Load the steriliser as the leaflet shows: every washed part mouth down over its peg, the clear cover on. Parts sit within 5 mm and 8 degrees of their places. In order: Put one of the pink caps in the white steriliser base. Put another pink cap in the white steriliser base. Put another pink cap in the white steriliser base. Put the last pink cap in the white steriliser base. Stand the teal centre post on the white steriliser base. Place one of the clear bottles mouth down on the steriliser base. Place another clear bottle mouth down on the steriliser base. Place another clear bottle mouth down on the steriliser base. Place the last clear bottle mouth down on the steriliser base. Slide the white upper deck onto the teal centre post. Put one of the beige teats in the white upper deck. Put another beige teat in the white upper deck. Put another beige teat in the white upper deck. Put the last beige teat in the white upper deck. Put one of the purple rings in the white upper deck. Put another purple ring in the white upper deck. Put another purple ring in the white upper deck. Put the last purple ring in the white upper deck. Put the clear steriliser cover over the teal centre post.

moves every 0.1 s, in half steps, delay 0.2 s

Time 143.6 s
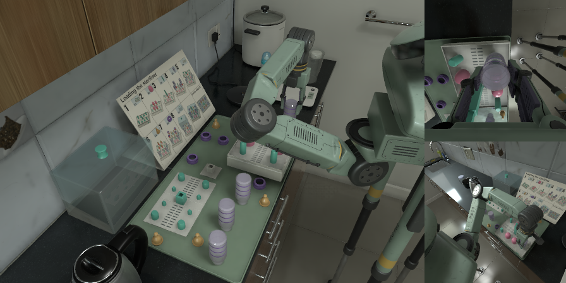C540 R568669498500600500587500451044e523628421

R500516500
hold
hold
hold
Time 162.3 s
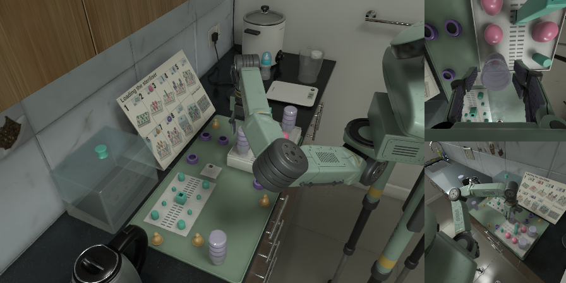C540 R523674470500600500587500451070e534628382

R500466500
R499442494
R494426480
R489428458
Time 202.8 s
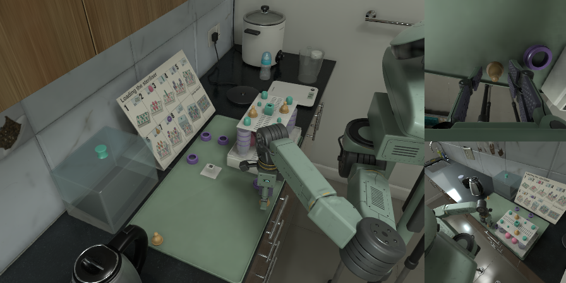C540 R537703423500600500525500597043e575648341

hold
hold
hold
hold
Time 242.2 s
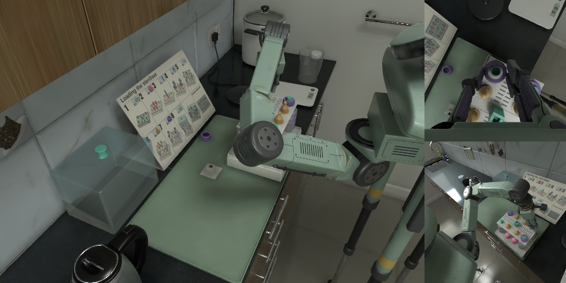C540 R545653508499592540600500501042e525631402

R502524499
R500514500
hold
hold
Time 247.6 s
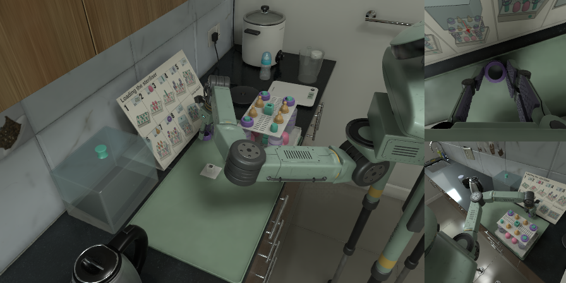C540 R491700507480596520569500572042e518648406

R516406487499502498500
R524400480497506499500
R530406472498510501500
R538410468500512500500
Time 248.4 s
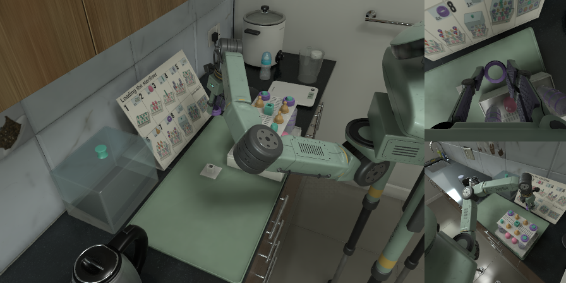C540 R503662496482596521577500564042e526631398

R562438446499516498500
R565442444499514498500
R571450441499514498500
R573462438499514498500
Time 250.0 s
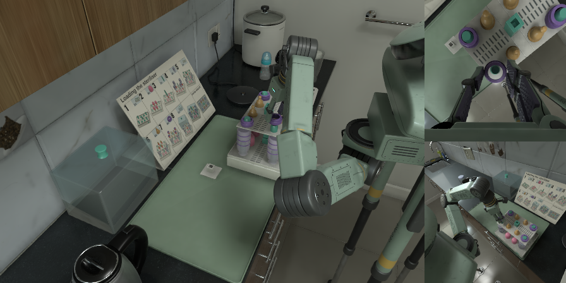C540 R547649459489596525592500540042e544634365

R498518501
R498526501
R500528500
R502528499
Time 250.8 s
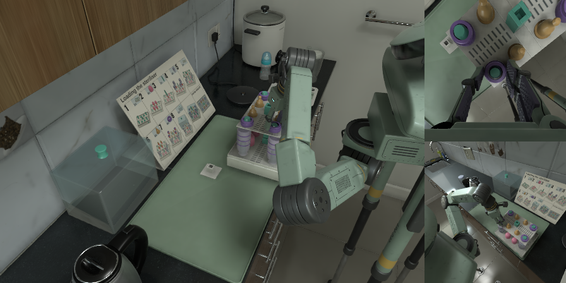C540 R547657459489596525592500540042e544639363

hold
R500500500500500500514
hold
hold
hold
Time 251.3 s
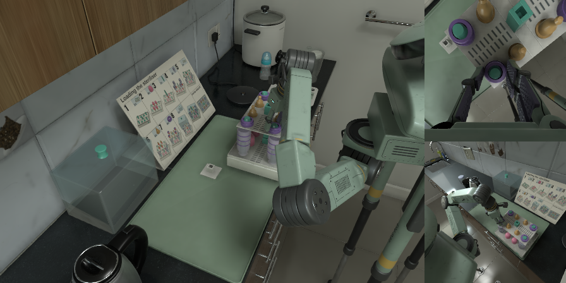C540 R547657459489596525592500540045e544639363

hold
hold
R500490500
R500474500
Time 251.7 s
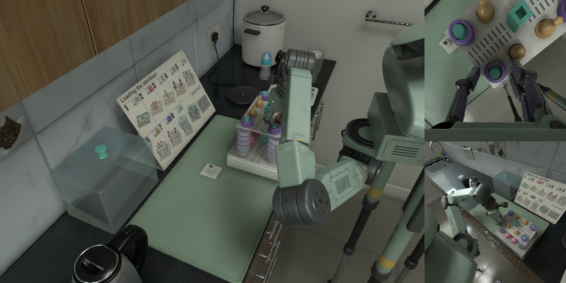C540 R547657459489596525592500540056e544639363

R500458500
R500446500
R500444500
R500456500
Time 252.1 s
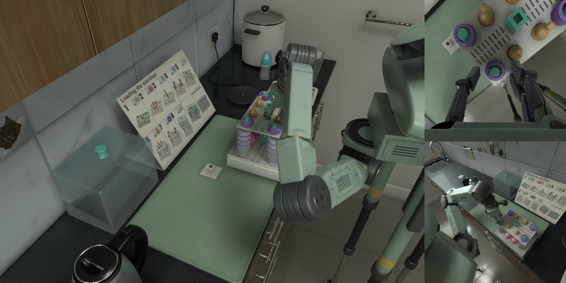C540 R547651459489596525592500540056e545634365

R500472500
hold
hold
hold
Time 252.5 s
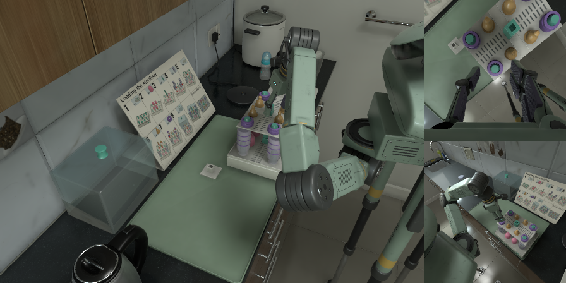C540 R547642459489596525592500540056e545630366

hold
hold
B503505500
B507513500
B511522500
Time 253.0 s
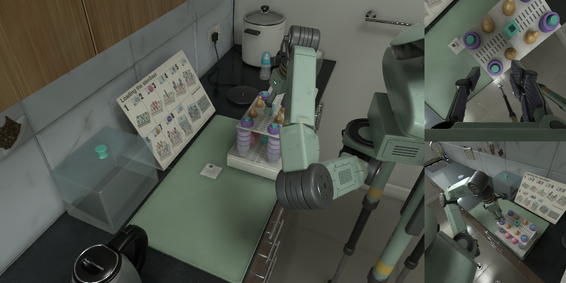C540 R547642459489596525592500540056e545631366

B515530500
B518534500
B519536500
B518534500
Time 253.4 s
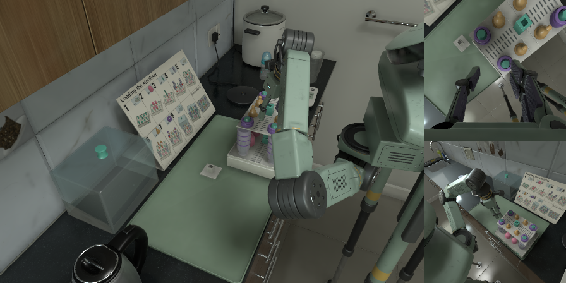C540 R539642450489596525592500540056e536630356

B515530500
B512523501
B508515501
hold
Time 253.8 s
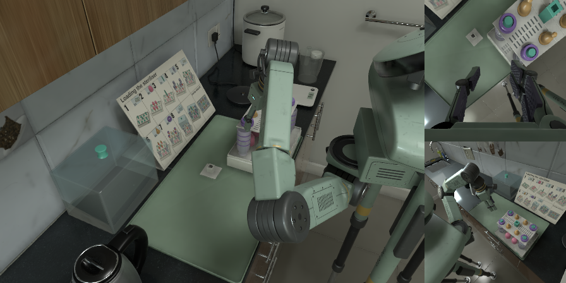C540 R528643438489596525592500540056e526631345

hold
hold
hold
hold
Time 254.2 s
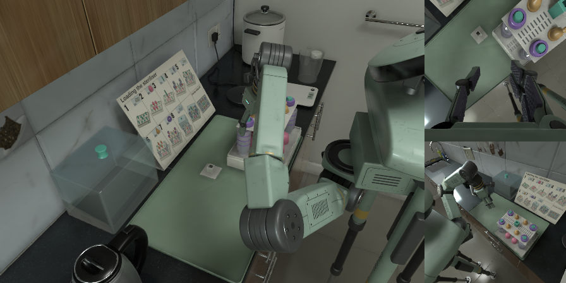C540 R527642436489596525592500540056e525631344

hold
hold
R486486499
R470472498
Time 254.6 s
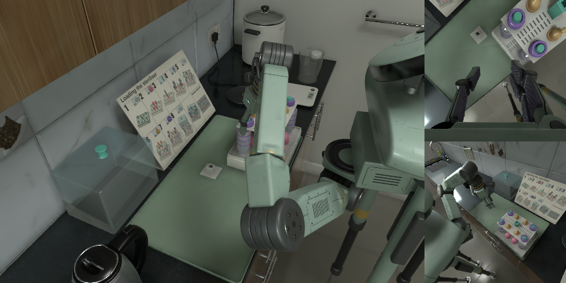C540 R527642436489596525592500540056e525631344

R440472498504502503500
R414482496509504504500e497512495
R397492494511506503500e504514486
R392500494512506505500e495524491
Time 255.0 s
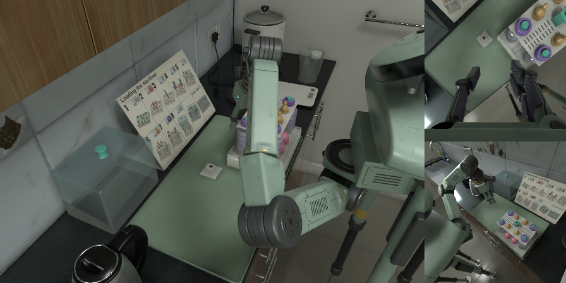C540 R511637436488595530592499538056e524631344

R389506496514506509500e481540499
R392508497515506508500e481540499
R391510495515506508500e494522494
R391508495515506508500e494520497
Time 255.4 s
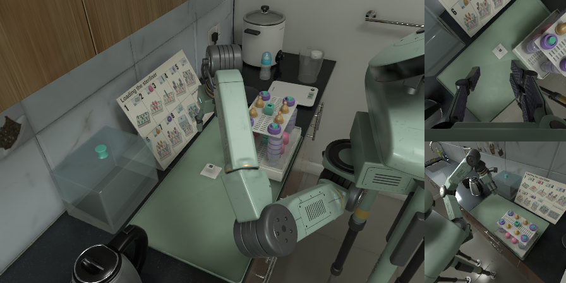C540 R491638435487591538594499534056e521638344

R391508495515508508500
R391510495517508507500
R389510496518508508500
R391510495517506507500
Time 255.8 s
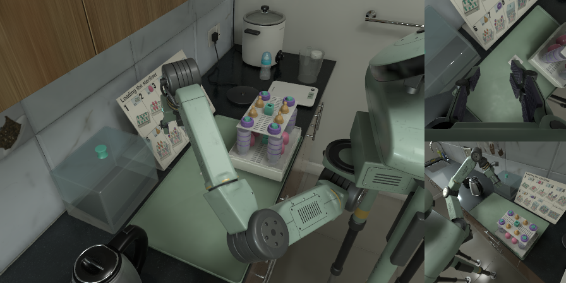C540 R467640434487586550596499528056e517643346

R391510495517506507500
R392510497515506508500
R393510496514506506500
R392508497514506504500
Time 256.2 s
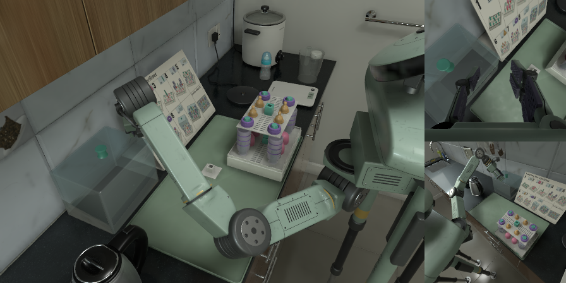C540 R441642433487578561598499522056e510649353

R396510497514504504500
R405512497512502505500
R426514497507502505500
R450514500
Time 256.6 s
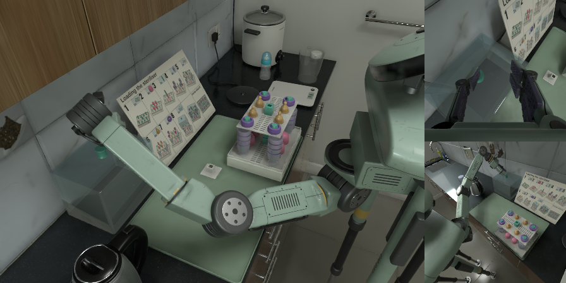C540 R422644432488572568598499518056e503648367

R475508500
R491502500501498502500
hold
R500498500
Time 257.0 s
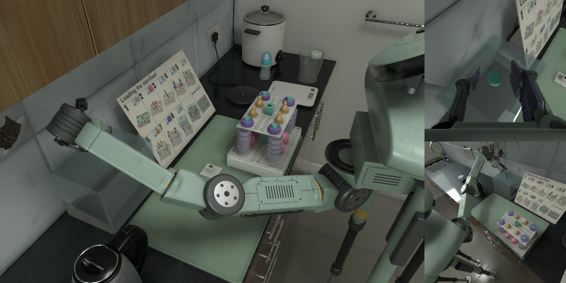C540 R415647432488571570598500518056e501646374

hold
hold
hold
R500498500
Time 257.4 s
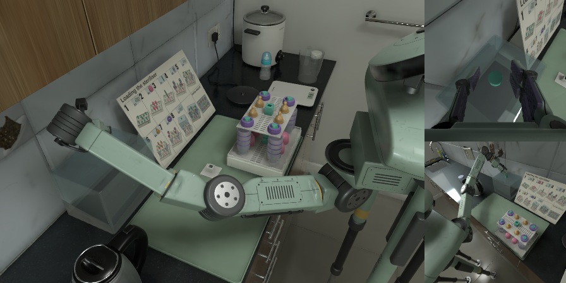C540 R415646432487571570598500518056e501646374

hold
hold
hold
R498512501
R498526501
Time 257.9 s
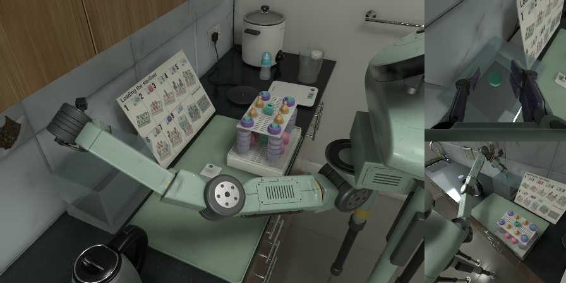C540 R415646432487571570598500518056e501646374

R498536501
R500538500
R500534500
R500526500
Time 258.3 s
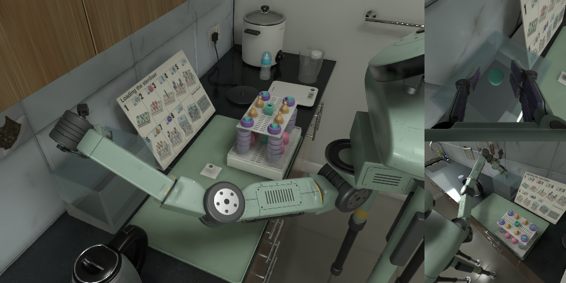C540 R415653432487571570598500518056e501651371

R502514499
hold
R500500500
hold
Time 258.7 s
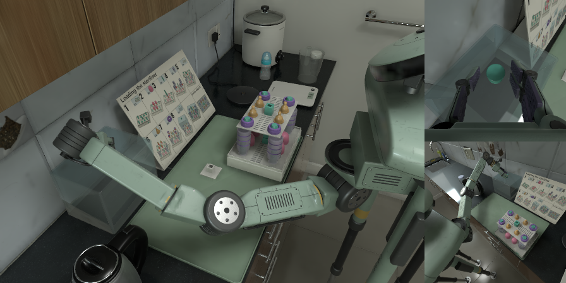C540 R415656432487571570598500518056e501654369

R500500500500500500464
R500500500
hold
hold
hold
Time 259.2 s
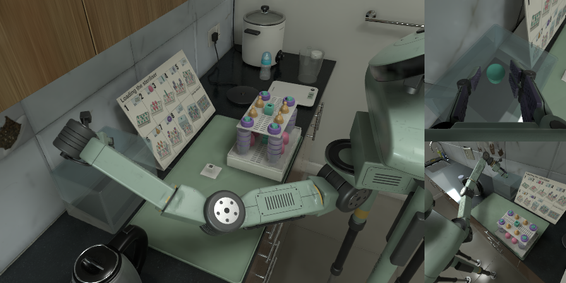C540 R415656432487571570598500518042e501654369

hold
hold
hold
hold
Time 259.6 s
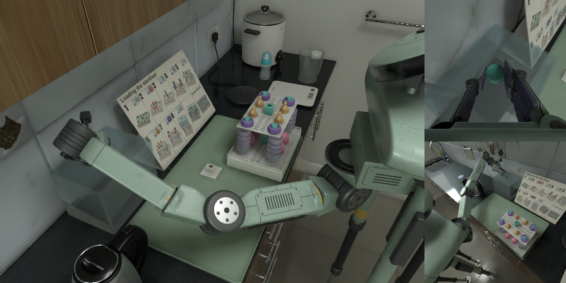C540 R415656432487571570598500518032e501654369

hold
R500498500
R505484497
R512468493
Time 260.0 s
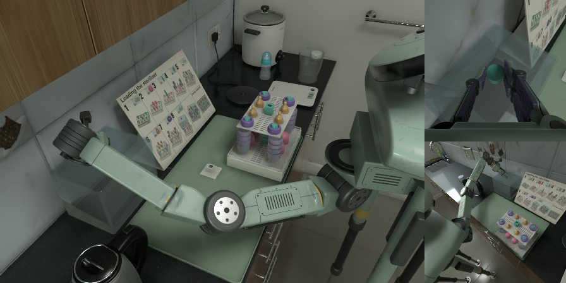C540 R415656432487571570598500518032e501654369

R533456485
R552452474
R566446467
R576438468
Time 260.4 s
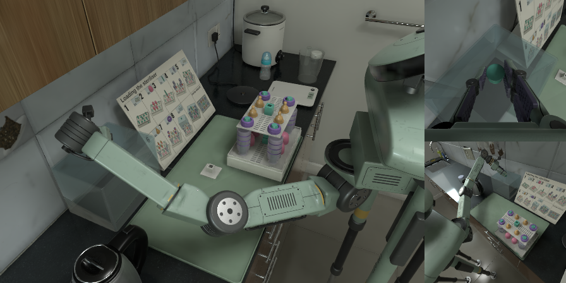C540 R423647428487571569598500518032e504651364

R582436472
R586436474
R585436481
R586436487
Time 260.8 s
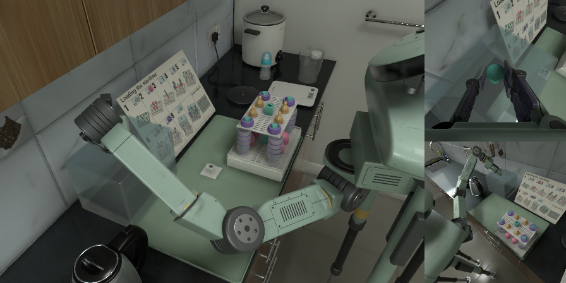C540 R441634422487571569598500519032e511649352

R587436496
R588438503
R587440510
R587440519
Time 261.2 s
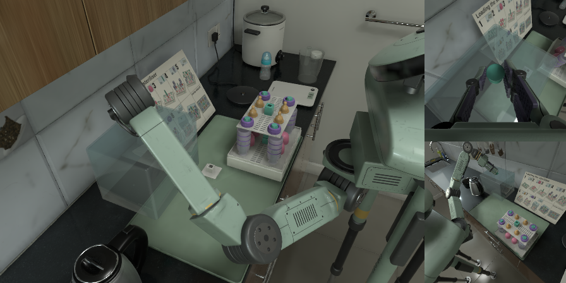C540 R459621422487571569598500518032e518644345

R586442529
R586444538e511470503
R583448544500502500500
R581450549
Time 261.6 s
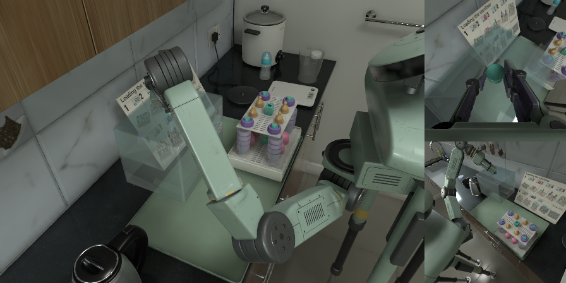C540 R478609428487571569598500518032e522638343

R579454553
R582456556
R580460557
R577464558
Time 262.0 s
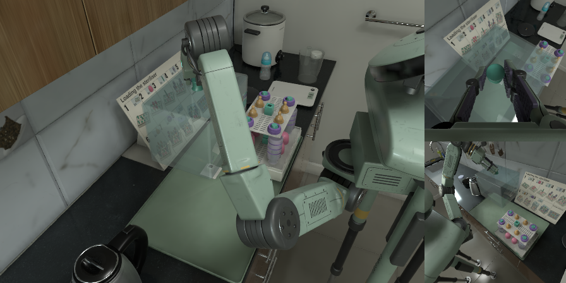C540 R493601439488571569598500518032e524629346

R578470565
R578476569e494466535
R575484571e477478546
R574492574e466486559
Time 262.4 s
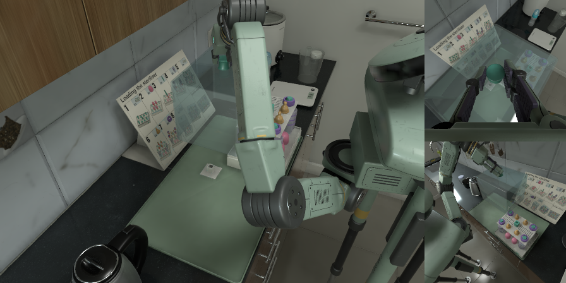C540 R513594454487571569598500518032e525620352

R573498572e465490566
R576502570e461492575
R578504565e467492577
R578508560e473490576
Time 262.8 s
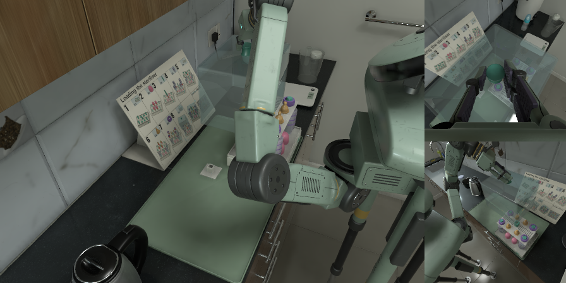C540 R527594468487571569598500518032e518617367

R570510551e481490567
R560510540e483494561
R544508526e491496541
R530504518
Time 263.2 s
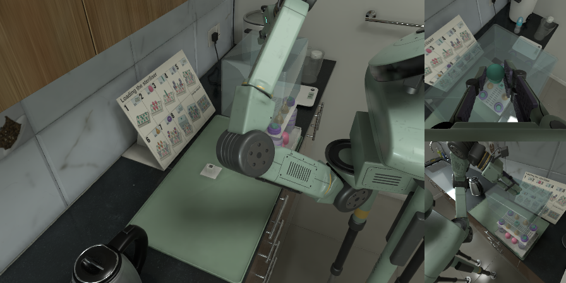C540 R543596480487571569598500518032e514614381

R514502509
R505500502
hold
R500498500
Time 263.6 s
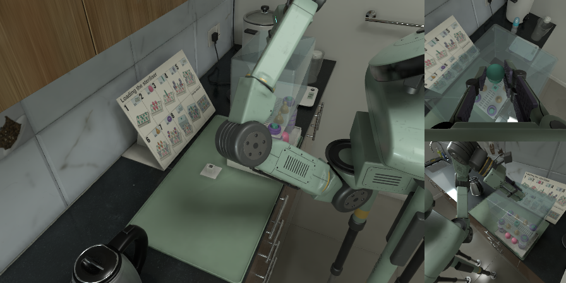C540 R546597482488571569598500517032e514613384

hold
hold
R500500500
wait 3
R501516497503500501500
R501534497504498500500
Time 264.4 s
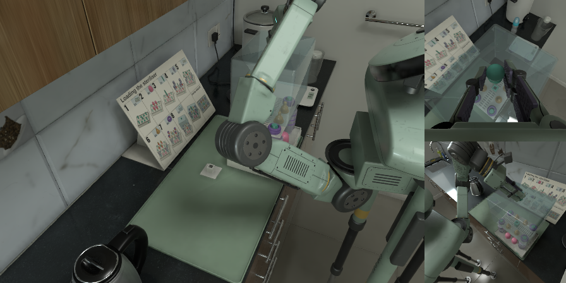C540 R546597482488571569598500518032e514613384

R499546498
R499554498
R500558500
R500560500e483532493
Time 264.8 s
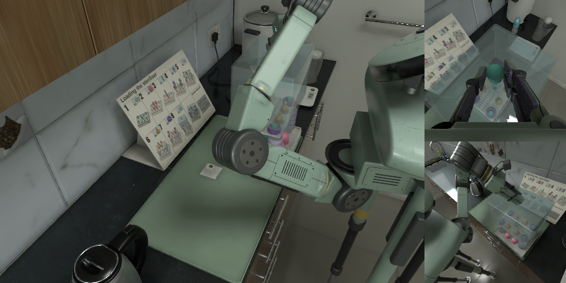C540 R546607482487569571598500519032e511619381

R499560503497500499500
R497560506495500498500
R497558506495502498500
R497560504496500497500
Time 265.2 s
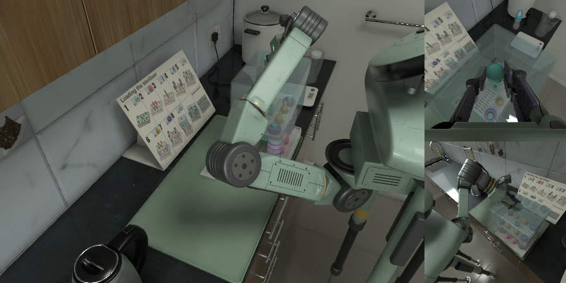C540 R546619483487570570598499519032e507625379

R498558501
R500556496497500499500
R502546495
R500532496
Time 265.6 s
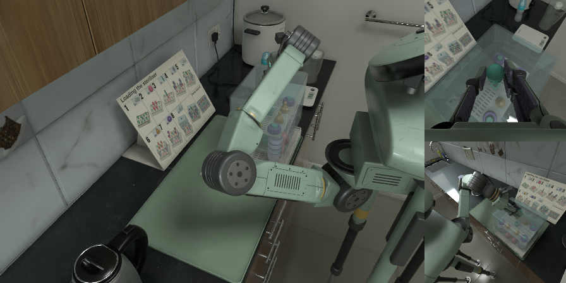C540 R545633483488572568598499518032e505631376

R501516497e494514501
Re496506505
hold
hold
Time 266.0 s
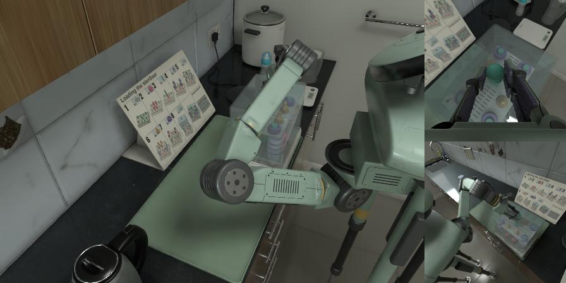C540 R545638483488572568598499518032e504634376

hold
R500502500
R502506499499500498500
R502508499
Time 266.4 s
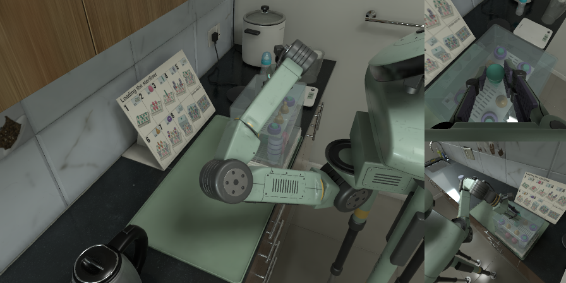C540 R545638483488572568598499518032e504634376

R500508500
R497504504
R498500508
R499500510
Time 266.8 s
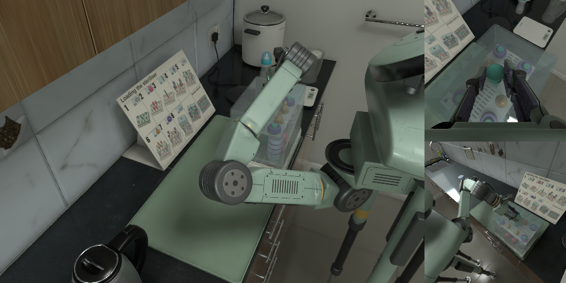C540 R545640483489573568598498518032e504634376

R498500508
R498502505
R500506500
R503506496504500500500
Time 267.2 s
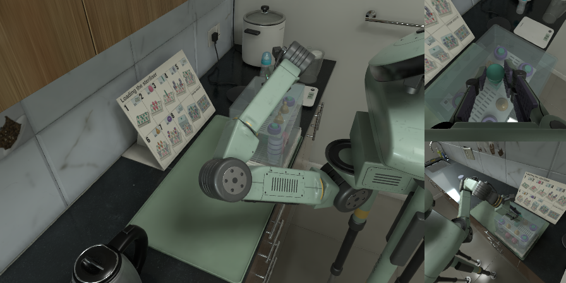C540 R545640485489573567598498518032e504634377

R504504491505500502500
R504504491
R504506491503500501500
R504504491503500501500
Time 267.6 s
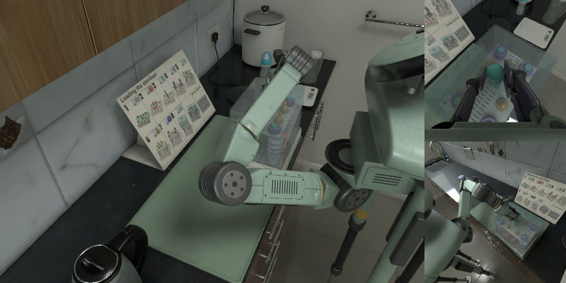C540 R545642484488571569598499518032e504636375

R504504491
R502502495500500500500
hold
hold
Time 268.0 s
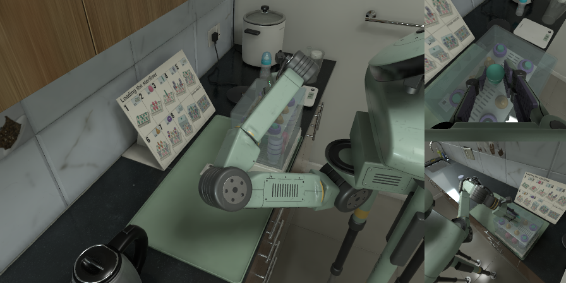C540 R546643482487570570598499518032e504637373

R500502500500500500528
hold
hold
hold
hold
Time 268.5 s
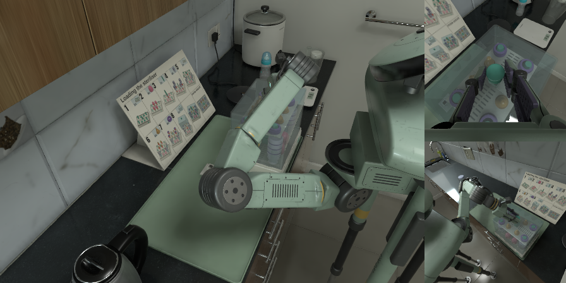C540 R546643482487570570598500518040e504637373

hold
R501496497
R504482486
R505462472
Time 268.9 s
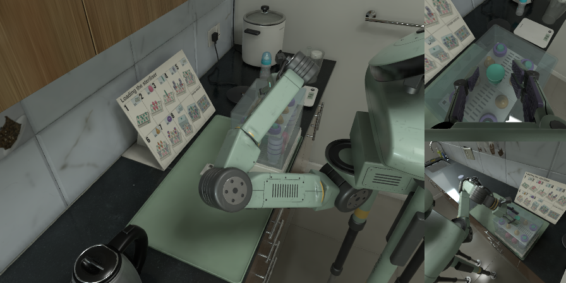C540 R546643482487570570598499518060e504637373

R508442459
R508432452
R509426450e516478487
R508430452e514478492
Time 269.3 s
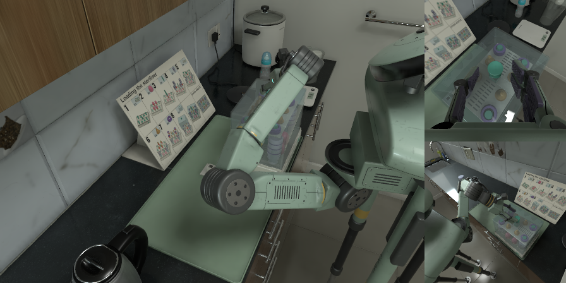C540 R548632474487570571598500518060e506634370

R508442459498500501500e512478493
R505458472e511482494
R503476485e506490499
hold
